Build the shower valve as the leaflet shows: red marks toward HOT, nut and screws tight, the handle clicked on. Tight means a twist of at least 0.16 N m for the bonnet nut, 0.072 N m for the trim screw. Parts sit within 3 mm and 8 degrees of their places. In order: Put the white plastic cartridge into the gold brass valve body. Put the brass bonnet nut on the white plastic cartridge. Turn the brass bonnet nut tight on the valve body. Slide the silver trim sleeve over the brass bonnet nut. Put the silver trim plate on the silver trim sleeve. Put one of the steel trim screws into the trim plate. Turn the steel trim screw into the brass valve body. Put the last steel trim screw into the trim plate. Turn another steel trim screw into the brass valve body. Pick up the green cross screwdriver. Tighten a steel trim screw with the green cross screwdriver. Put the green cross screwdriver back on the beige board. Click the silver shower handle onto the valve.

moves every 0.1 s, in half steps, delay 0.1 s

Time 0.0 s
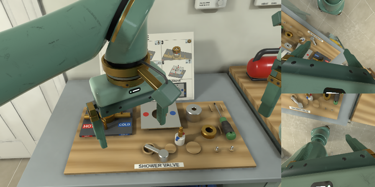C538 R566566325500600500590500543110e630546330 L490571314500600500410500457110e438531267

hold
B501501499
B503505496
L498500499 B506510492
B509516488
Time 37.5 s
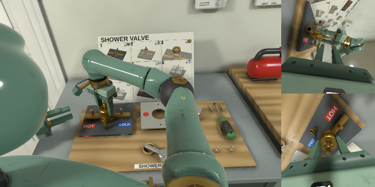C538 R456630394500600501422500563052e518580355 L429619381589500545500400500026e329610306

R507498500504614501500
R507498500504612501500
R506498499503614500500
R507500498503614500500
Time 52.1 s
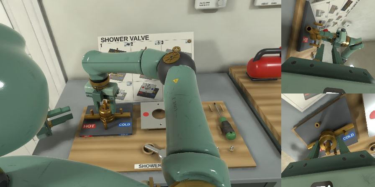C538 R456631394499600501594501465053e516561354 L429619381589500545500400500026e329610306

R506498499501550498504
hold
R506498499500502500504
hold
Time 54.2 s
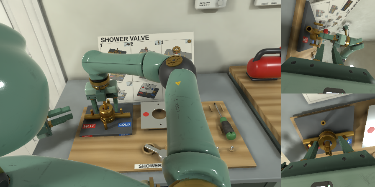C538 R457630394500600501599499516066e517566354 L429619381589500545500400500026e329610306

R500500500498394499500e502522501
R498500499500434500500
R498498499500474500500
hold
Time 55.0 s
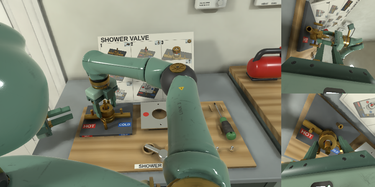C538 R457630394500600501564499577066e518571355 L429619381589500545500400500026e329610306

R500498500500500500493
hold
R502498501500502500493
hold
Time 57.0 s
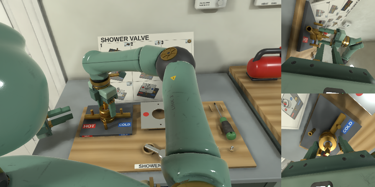C538 R457630394500600502571501429067e515559353 L429619381589500545500400500026e329610306

hold
hold
hold
R498500499500458500500
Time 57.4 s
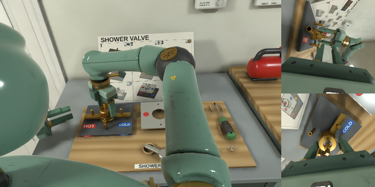C538 R457630394500600501571501430067e515559353 L429619381589500545500400500026e329610306

R498500499498418499500e506516502
R501500498498402499500
R500498500500400500500
R501498498500400500500
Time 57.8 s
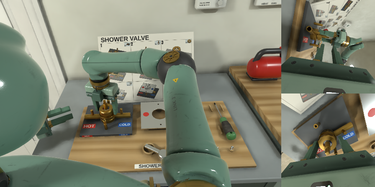C538 R457630394500600501595500469067e516562354 L429619381589500545500400500026e329610306

R501498498500398497500
R500500500500400497500
R500500500498398499500
R500500500498400499500
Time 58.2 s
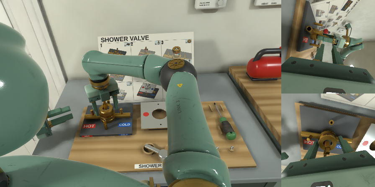C538 R457630394500600501591499541067e518568355 L429619381589500545500400500026e329610306

R500500500500406500500
R500500497500440500500
hold
R500498500
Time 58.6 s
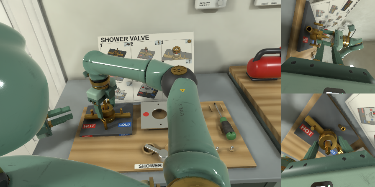C538 R457631394500600501550499586067e519573355 L429619381589500545500400500026e329610306

hold
R500498500500500500493
hold
R501498498500500500493
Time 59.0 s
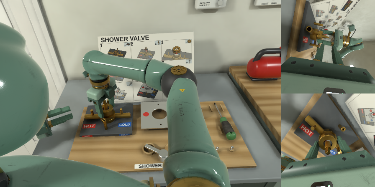C538 R457631394500600501549499587060e518573355 L429619381589500545500400500026e329610306

hold
R501498498501500498493
hold
R500498500500522500500
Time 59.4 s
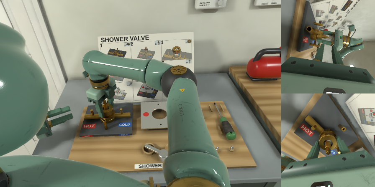C538 R457630394500600501549499587053e518573355 L429619381589500545500400500026e329610306

R500500500502562501500
R500500500503594500504
R503500500503602500500
R503498500503604500504
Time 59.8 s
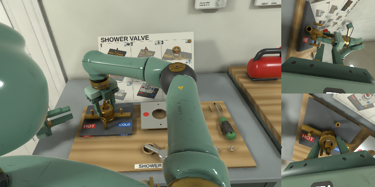C538 R457631394500600501582500557053e518570355 L429619381589500545500400500026e329610306

R503498500503606500504
R502498501503604500500e491464496
R503498500500604500500
R503498500500604500500
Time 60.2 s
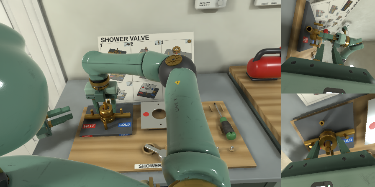C538 R457631394500600501599500487054e517564354 L429619381589500545500400500026e329610306

R503498500501602498500
R504498501501584498500
R503498500501546498500
R504500501
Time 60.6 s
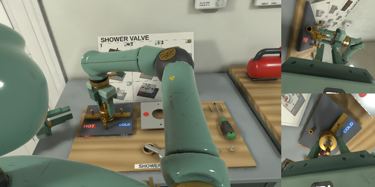C538 R457631394500600501575500434053e515559353 L429619381589500545500400500026e329610306

R504500498500502500504
hold
hold
R504500498500498500500
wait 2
R504500498500498500515
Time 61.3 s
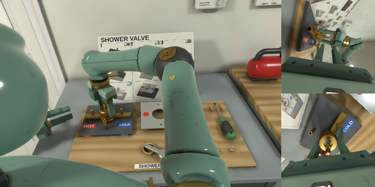C538 R457631394500600501570501429052e515559353 L429619381589500545500400500026e329610306

R504500498500498500514
hold
hold
hold
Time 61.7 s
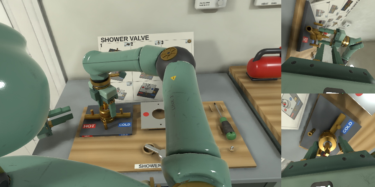C538 R458631394500600501571501429066e515559353 L429619381589500545500400500026e329610306

hold
hold
R498498499
R498494499
R500472500
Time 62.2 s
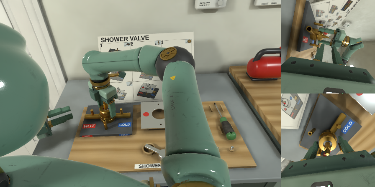C538 R457631394500600501571501430066e515559353 L429619381589500545500400500026e329610306

R507448500500500500513
R538440499
R574450498
R603474500
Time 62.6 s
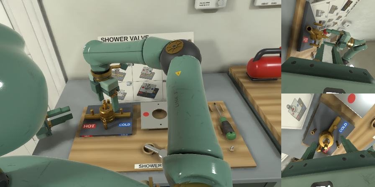C538 R460622394500600501571501430079e518554352 L429619381589500545500400500026e329610306

R612498502
R613510500
R614512499498500499500e585502474
R614512499
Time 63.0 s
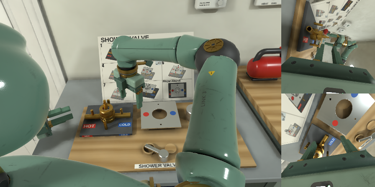C538 R485620395500600501571501430079e537552348 L429619381589500545500400500026e329610306

R613512500
R613514500
R613514500498500499500
R611512499
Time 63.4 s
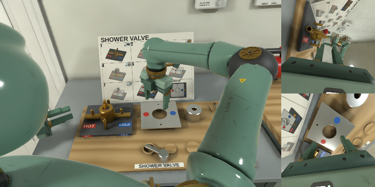C538 R506623395500600501571501430079e553555341 L429619381589500545500400500026e329610306

R611512499498500499500
R613514500
R610518501
R590522500498500499500
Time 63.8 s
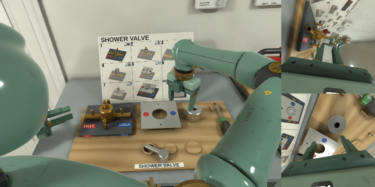C538 R532626395500600500571500430079e565559333 L429619381589500545500400500026e329610306

R564524498
R533516500
R511506498500500500500
R500498500
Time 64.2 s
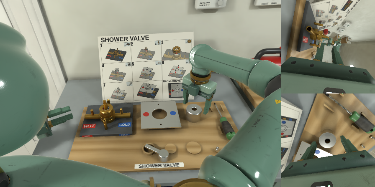C538 R544630395500600500571500430079e570564329 L429619381589500545500400500026e329610306

hold
hold
hold
R496516499
R493530500
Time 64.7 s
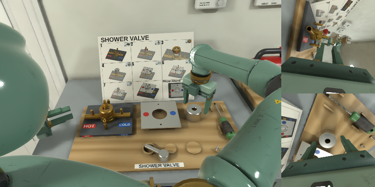C538 R544630396500600500571500430079e570564329 L429619381589500545500400500026e329610306

R496534499
R497524500
R500512500
hold
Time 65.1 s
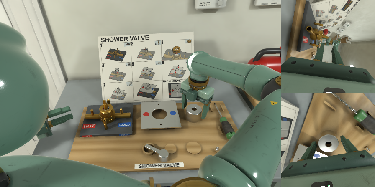C538 R543637396500600499571500430079e570566330 L429619381589500545500400500026e329610306

hold
R500500497500500500460
R500500497500500500460
R500498500500500500460
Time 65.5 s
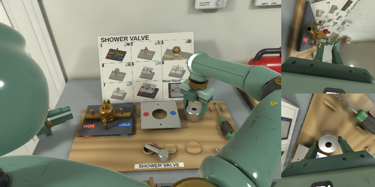C538 R543637396500600500571500430059e570567330 L429619381589500545500400500026e329610306

R500498500500500500490
R500498500502500501490
R501498498502500501490
hold
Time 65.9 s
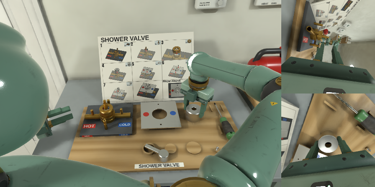C538 R543637396500600500571500430059e570567330 L429619381589500545500400500026e329610306

hold
R498500499
hold
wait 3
R491476498
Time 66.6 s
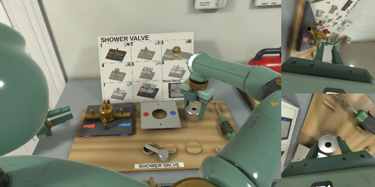C538 R543637396500600500571500430059e570567330 L429619381589500545500400500026e329610306

R478452499500498500500
R450438500500492500500e482464511
R424440500498486499500e467462523
R407450500498484499500e459462527
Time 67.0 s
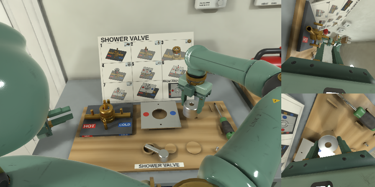C538 R538629396499600500573501432059e568563331 L429619381589500545500400500026e329610306

R401460498500484500500
R401464498500484500500
R398464498499482502500
R398466498499482502500
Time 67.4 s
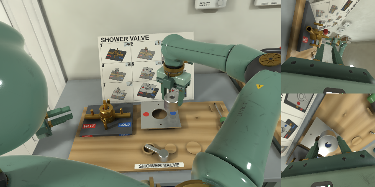C538 R521621395500600500580500439059e559556337 L429619381589500545500400500026e329610306

R400466499500482500500
R401466498500484500500
R401466498500484500500
R400466499502482501500
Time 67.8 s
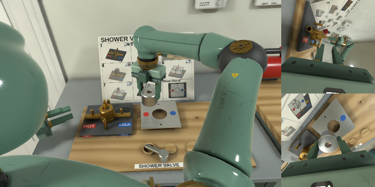C538 R497613395501600499587499451059e546551343 L429619381589500545500400500026e329610306

R397464500502482501500
R398466498499484502500
R398470498499482502500
R400484497500482500500
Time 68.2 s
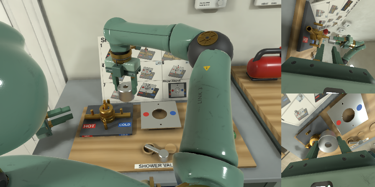C538 R475606395501600499593499463059e530548348 L429619381589500545500400500026e329610306

R407504497502484501500
R438536498502488501500
R474560498500492500500
R496558499
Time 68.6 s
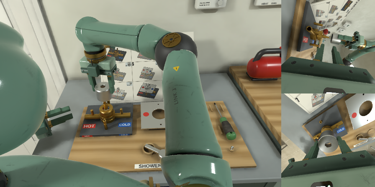C538 R458606394501600499596499473059e514550351 L429619381589500545500400500026e329610306

R501538498
R501516498502500501500
hold
hold
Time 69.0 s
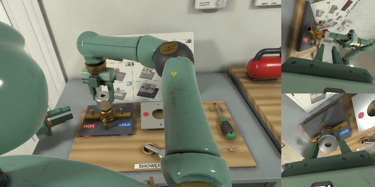C538 R456616394501600498597499475059e514555352 L429619381589500545500400500026e329610306

R504500498
R502506497
R502520497
R501534498
